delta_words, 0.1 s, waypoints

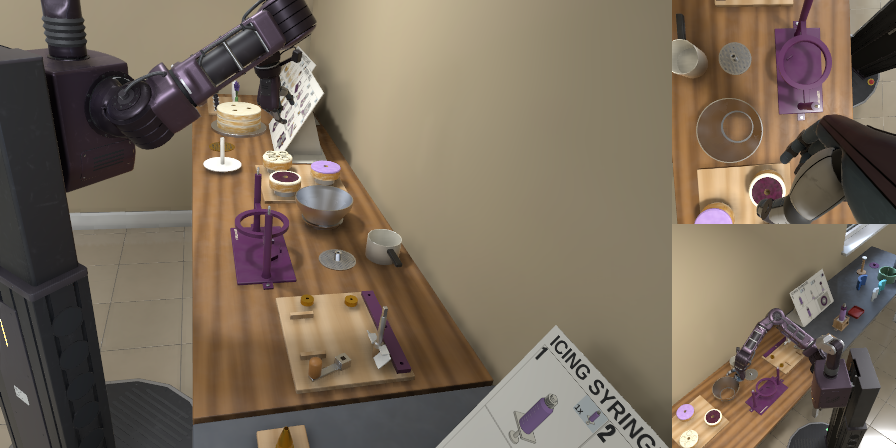R -87 383 1275, 45 61 65, -27 79 -55, 26, tips 12 12 105, 13 65 105, 5 36 62, -8 34 55, -18 33 50. Base. Camera 707, 5 48 88, 99 -10 0

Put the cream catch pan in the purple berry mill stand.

R right 1 down 19 near 4 tipaway 1 cw 9 tipleft 10 close 1t500500500i500500500m500500500r500500500l500500500 B500500500
